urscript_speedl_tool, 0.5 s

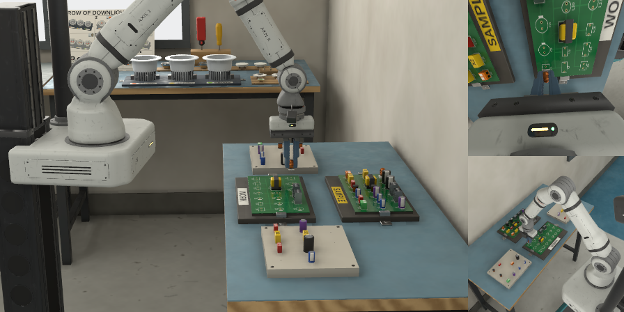R 144 615 1935, 0 100 0, -100 0 -2, 10. Base. Camera 680, 0 29 96, 100 1 0

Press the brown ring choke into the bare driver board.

speedl(in_tool([-0.001, 0.001, 0.029, 0.00, 0.00, 0.00]), a=5)
rq_move(255)
set_base([0.000, 0.000, 0.000])
